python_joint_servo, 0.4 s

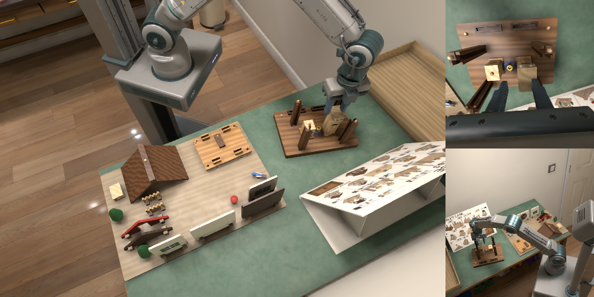R joints -10 43 -21 80 16 60 44, 660 -32 153, 1 -1 -100, 84 54 0, 40. Torso joints 555. Base. Camera 583 -628 841, -24 43 -87, 92 39 -6
arm.servo_j([-0.170, 0.753, -0.361, 1.389, 0.278, 1.044, 0.761])
arm.gripper.move(0.040)
torso.move(0.555)
base.move(0.000, 0.000, 0.000)

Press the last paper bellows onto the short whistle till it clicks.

arm.servo_j([-0.049, 0.543, -0.340, 1.698, 0.211, 0.938, 0.417])
